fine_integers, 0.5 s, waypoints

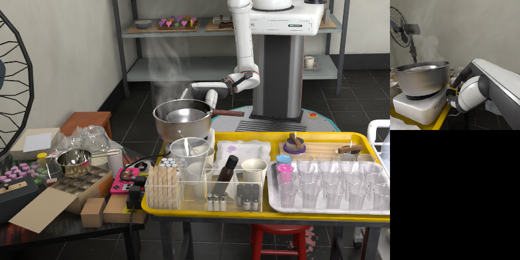R 585 -182 57, 77 -15 -62, 19 -88 44, 14, tips 24 42 176, 23 91 178, 9 64 89, -14 61 80, -32 59 72. Base. Camera 1780 274 661, -84 -31 -44, -32 95 -5
58458,-18184,5719,25136,5142,11415,1423,2393,4204,17593,2254,9135,17807,938,6379,8902,-1444,6062,7951,-3194,5912,7209,0,0,0

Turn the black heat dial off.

54848,-18808,10362,25207,5109,11470,3424,2218,2864,17693,2148,10427,17808,879,6250,10342,-1430,5804,8975,-3047,5689,8301,-1,-6,0
